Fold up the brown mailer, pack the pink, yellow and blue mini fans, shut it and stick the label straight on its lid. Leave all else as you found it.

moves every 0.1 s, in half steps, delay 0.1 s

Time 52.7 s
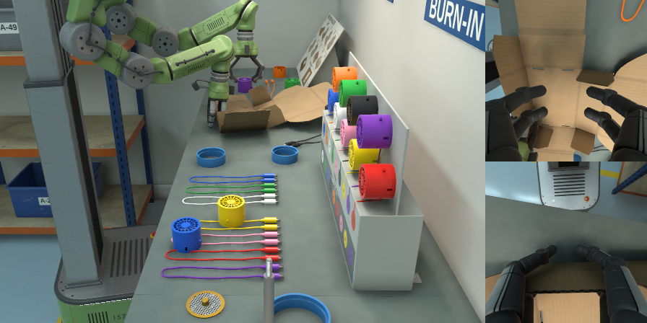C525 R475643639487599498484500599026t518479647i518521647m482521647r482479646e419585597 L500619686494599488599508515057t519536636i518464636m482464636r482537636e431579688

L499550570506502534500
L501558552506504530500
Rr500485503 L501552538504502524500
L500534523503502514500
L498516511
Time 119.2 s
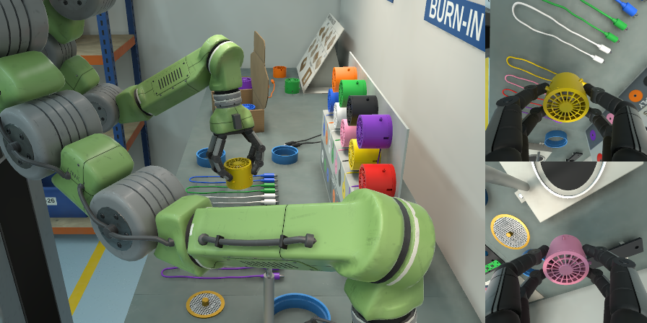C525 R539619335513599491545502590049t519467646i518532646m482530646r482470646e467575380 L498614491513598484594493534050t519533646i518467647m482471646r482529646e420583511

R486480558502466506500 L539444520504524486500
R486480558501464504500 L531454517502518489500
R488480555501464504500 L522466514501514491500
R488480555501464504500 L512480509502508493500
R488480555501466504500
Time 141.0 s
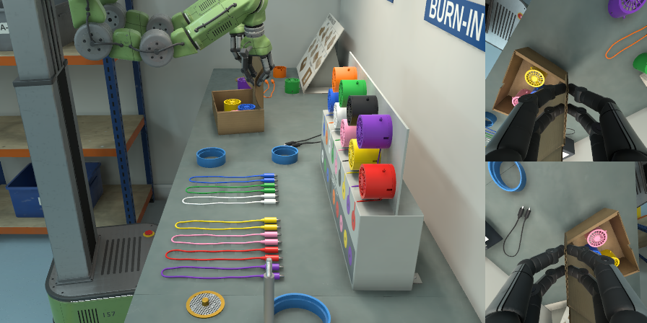C525 R512600621509598515411501546000t518494646i518507646m482507645r482494645e436569598 L502600691513598488573499569000t518507646i518494646m482493646r482506646e424571692

R486500509500538500500 L490500489498462501500
R486500509500538500500 L491498486498462501500m500523487r500477488
R487498511500538500500 L491498486500462500500
R488498513502536499500 L491498486500462500500
R489498512502536499500 L491498486500462500500
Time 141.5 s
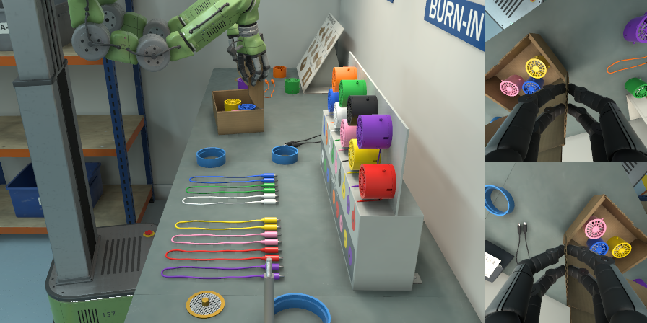C525 R509601623513598511432501573000t518494646i518507646m482507645r482494645e433572599 L500601688516598493545499589000t518507646i518494646m482493646r482506646e422575690

R491498512500538500500 L493498486500462500500
R492498513500538500500 L495498485500462500500
R492498513500538500500 L497498484498462501500
R492498513500538500500 L497498484498464501500
R492498513500536500500 L497498486500464500500
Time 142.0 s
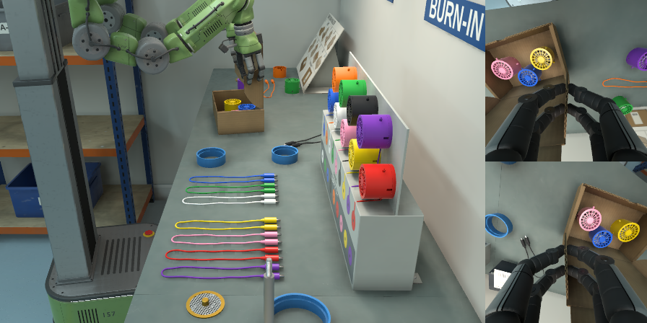C525 R507601625516598506460501592000t518494646i518507646m482507645r482494646e432575601 L499601685518598498512500599000t518507646i518494646m482493646r482506646e421577687

R495498515502536499500 L499498485500462500500
R495498515502538499500 L499498485500462500500
R494500513501536497500 L497498484499466498500
R482504508502522487500e460506495 L485504488502478487500
R468510500503508473500 L470512492503492473500
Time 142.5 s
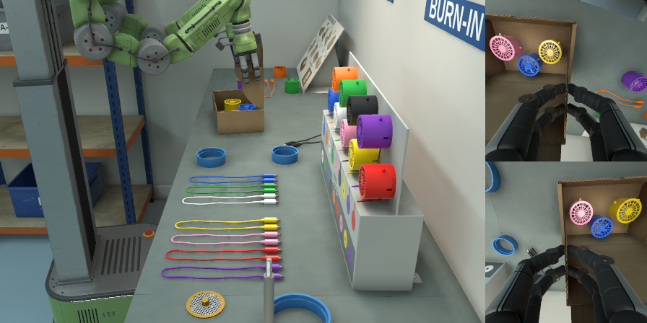C525 R506601628519598501492500600000t518494646i518507646m482507645r482494646e431577604 L499601682519598504480500598000t518507646i518494646m482493646r482506647e421579684

R459516497506500464500 L459516493505500465500
R460520495506498462500 L459520493504502463500
R465524495504496463500 L465522495506504464500
R468526494504496463500i500475486m500479489r500520489 L469524496506504464500
R468528494504496463500 L469526496506504464500
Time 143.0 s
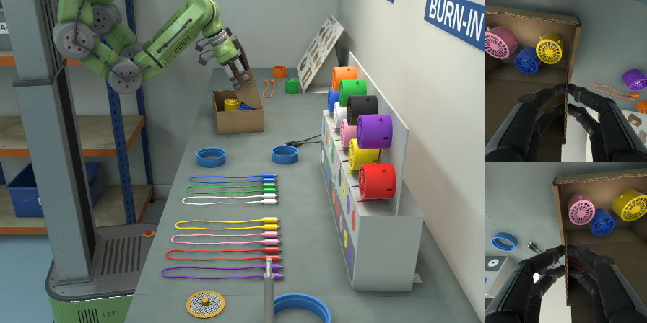C525 R498605627548588505492498600000t518494646i518507646m482507645r482494646e410589598 L490605681547588509480501598000t518507646i518494646m482493646r482506647e402595684

R469530496504498463500 L470528493506502464500
R471534495504498463500 L471530495506502462500
R475534496504496463500 L473532497506504462500
R477536495504498463500e413514446 L475532496506504464500
R479538495504500463500 L480534496506502464500
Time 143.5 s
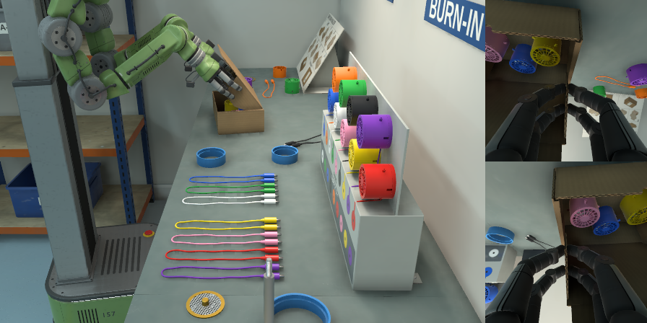C525 R492612626573567510489498599000t518494646i518507646m482507646r482494646e386597586 L484612680573567512482502598000t518507646i518494646m482493646r482506647e373602689

R482540496504500463500 L482536496506500462500
R484538497505498465500t500514493i500481490m500484492r500515493 L485534495505500465500t500488494i500517491m500517491r500482491
R489526500502498476500t500505498i500493497m500494498r500505498 L490524495503502478500t500496498i500506497m500506497r500494497
Rt500499500i500501500m500501500r500499500 L495510498t500501500i500499500m500499500r500501500
R500506500t500499500i500501500 L500502500501500497500t500501500i500499500r500501500
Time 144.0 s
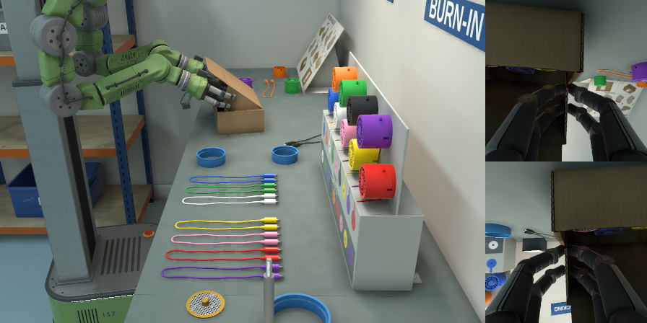C525 R488618626588545512488497599000t518493647i518507646m482508646r482493646e371597574 L481619679588546513483503599000t518508646i518493646m482493646r482508647e354601696

Rt500498500i500502500m500502500r500499500 Lt500501500i500498500m500498500r500501500
Ri500502500m500502500r500498500 Lt500502500i500498500m500498500r500501500
Rt500495500i500506500m500506500r500494500 Lt500505500i500494500m500494500r500506499
Rt500490499i500509500m500509500r500489500 Lt500511499i500490500m500491500r500511498
Ri500508500 Lt500508500m500492500r500511498
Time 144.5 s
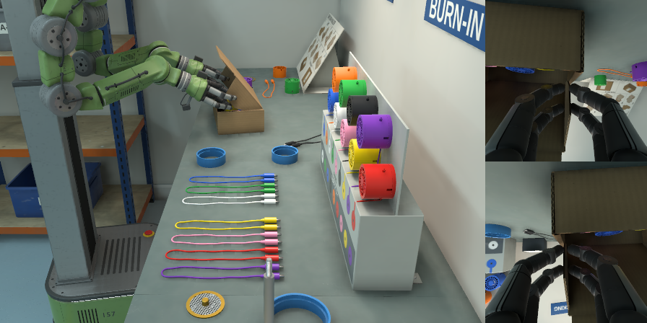C525 R488619626588545512488498599007t518488647i518512646m482512646r482488646e371597574 L481619679588545514483503599008t518513646i518489646m482489646r482513647e354601696

Rt500495499i500506500r500494500 Lt500504500r500509499
Rt500499500 Lm500497500r500502500
Lr500498500
Lr500497501
hold
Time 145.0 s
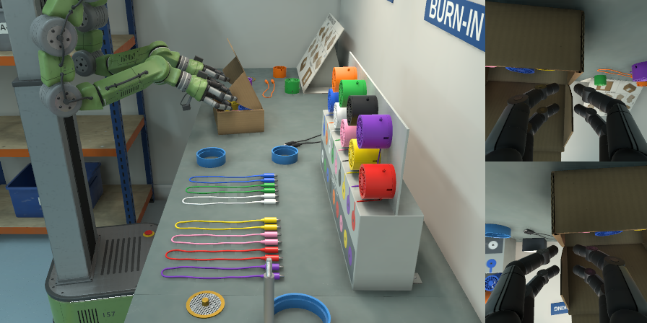C525 R488619626588545512488498599022t518481646i518519646m482519646r482481646e371597574 L481619679588545514483503599022t518519646i518482646m482481646r482521646e354601696

hold
Lr500499500
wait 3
R482486498 L480484498
R464470494 L459468497
R454454482500500506500 L446452510499500509500
R455448469498500513500 L447444525498502520500
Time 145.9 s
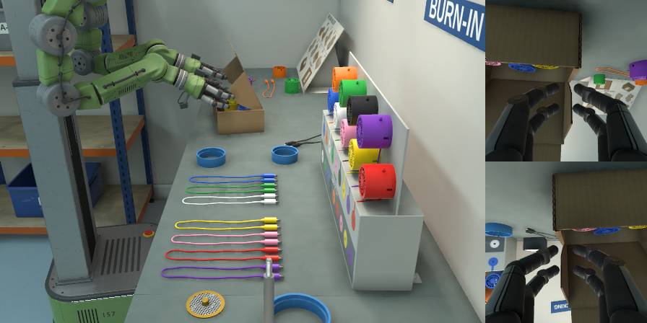C525 R485616625588546512488498599022t518481646i518519646m482519646r482481646e369596571 L477616679588546514483503599022t518519646i518481646m482481646r482519647e351600698

R472450457495498523500 L466446542499502528500
R494460451493498528500 L486454550499502532500
R513468453493498530500 L507456550497502535500
R523474458494498532500t500496500i500504500m500504500r500497500 L525450548497502535500
R532480465494498532500t500491500i500509500m500510500r500491500 L548442540497502535500
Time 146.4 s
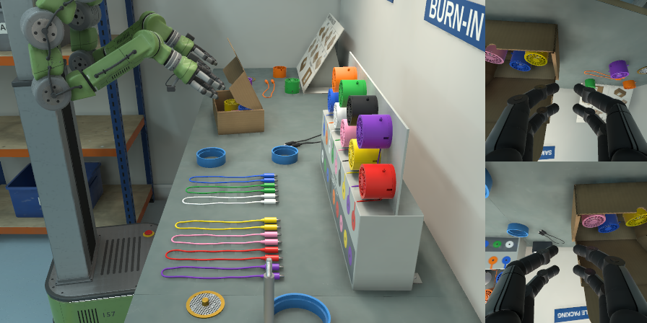C525 R479606615578562511487499599022t518481646i518519646m482519646r482481646e366593577 L469604689575565511485501599022t518519646i518481646m482481646r482519647e356601690

R539488472494498532500t500486500i500514500m500515500r500486500 L566434530497502533500
R549494477494500532500t500483500i500517500m500517500r500483500 L577426520496500531500
R555498481495500534500t500484500i500517500m500516500r500484500 L580424510495500529500
R556500485495500534500t500490500 L576430486497500527500
R557500487494500532500i500506500 L566440458497500522500
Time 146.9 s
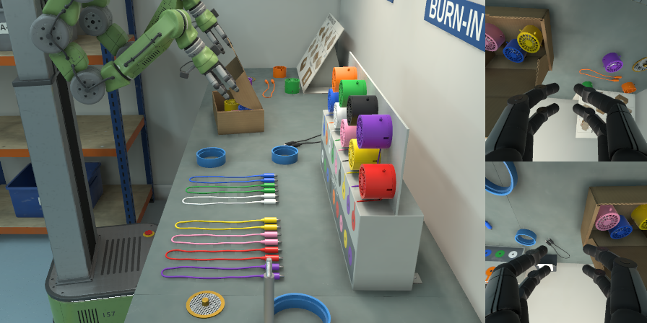C525 R490604607557582508486500599059t518462646i518537647m482537646r482463646e390592589 L485588696554584508486500599022t518519646i518481646m482481646r482519647e400593689

R559500486496500531500r500497500 L551456427497500516500
R559502486496500531500 L537470411499500509500
R559504492496500531500 L528478410499500504500
R556506504496500531500 L517484416499500503500
R552508528495500529500 L486502422499500503500
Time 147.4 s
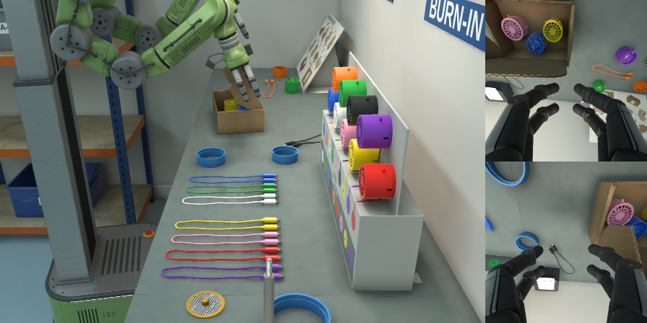C525 R505605604531595505485500599069t518457646i518542647m482542646r482457646e419582593 L498577679542590507486499599022t518519646i518481646m482481646r482519647e418576682

R544512554497500527500 L452520434498500505500
R531514578496500520500 L426536458497500510500
R517514591496500514500 L419546480498500511500
R506516595497500510500 L423556491496500514500
R499518596498500507500 L430562493497500516500
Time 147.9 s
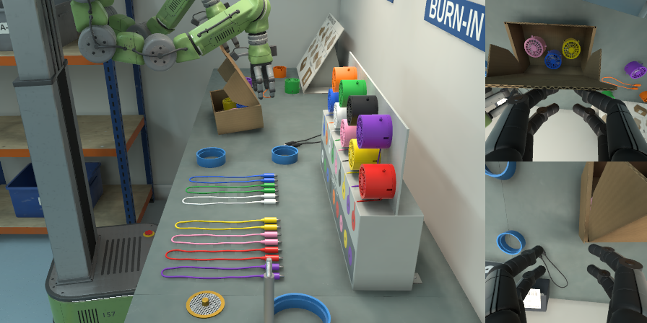C525 R516608618510600501485500599069t518457646i518542647m482542646r482457646e439572601 L487583664537593506485499599021t518519646i518482646m482481646r482519647e409576678

R487524589500500506500 L436576493498500520500i500499501
R474528583502500506500 L445580494498500518500t500498500i500502500m500503500r500496499
R463526570501500504500 L449580493497500516500t500495499i500508498m500508498r500491498
R462522556 L449582493497500516500i500507498r500492498
R473534531 L456588494497502516500t500498499i500504499m500503499r500497499
